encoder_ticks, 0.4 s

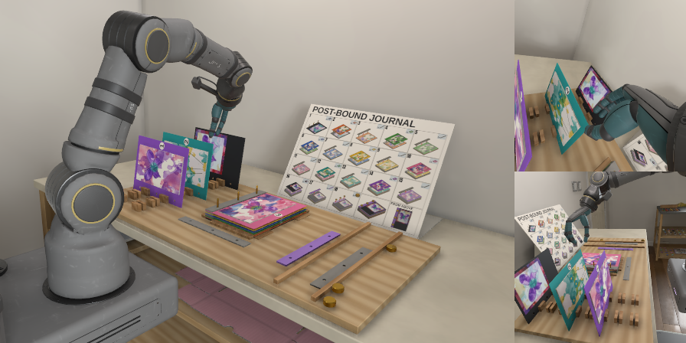R joints 15 16 26 91 32 47 -35, 522 170 1033, -13 29 -95, 84 54 5, 25, tips 13 18 105, 17 55 106, 3 57 106. Torso joints 489. Base. Camera -279 -631 1254, 75 60 -28, 64 -77 5
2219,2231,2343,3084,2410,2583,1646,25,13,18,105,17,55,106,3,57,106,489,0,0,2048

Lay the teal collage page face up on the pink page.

2008,2192,2259,3129,2187,2417,2236,17,13,24,103,17,51,104,3,53,104,489,0,0,2048
